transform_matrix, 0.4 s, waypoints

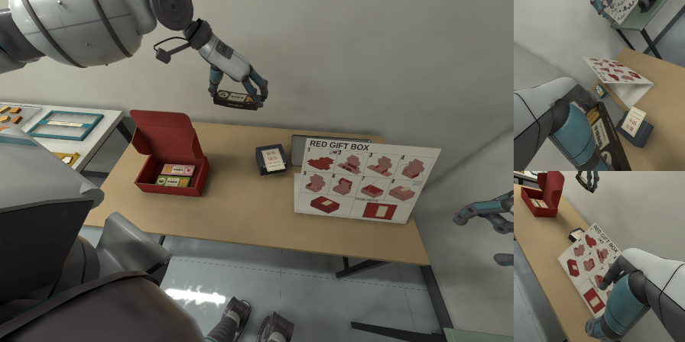R 463 -286 335, -1 1 -100, 57 82 0, 39, tips 21 17 153, 22 99 155, 8 54 93. L 548 361 370, 25 8 -97, -31 95 1, 119, tips 21 20 149, 30 -129 154, 6 -131 154. Base. Camera 134 38 720, 49 30 -82, 52 -85 0
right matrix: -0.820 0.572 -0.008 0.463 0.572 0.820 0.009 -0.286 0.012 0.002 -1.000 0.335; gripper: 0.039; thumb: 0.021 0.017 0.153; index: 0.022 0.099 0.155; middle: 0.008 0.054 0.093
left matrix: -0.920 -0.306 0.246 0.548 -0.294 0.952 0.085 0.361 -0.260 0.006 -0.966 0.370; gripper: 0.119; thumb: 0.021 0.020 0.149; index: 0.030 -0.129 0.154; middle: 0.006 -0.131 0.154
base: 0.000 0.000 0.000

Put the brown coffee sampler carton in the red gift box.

right matrix: -0.820 0.572 -0.005 0.462 0.572 0.820 0.009 -0.286 0.009 0.004 -1.000 0.335; gripper: 0.040; middle: 0.009 0.055 0.093
left matrix: -0.920 -0.306 0.246 0.547 -0.294 0.952 0.086 0.361 -0.260 0.006 -0.966 0.371; gripper: 0.115; thumb: 0.021 0.014 0.151; index: 0.029 -0.127 0.155; middle: 0.006 -0.130 0.154
base: 0.000 0.000 0.225
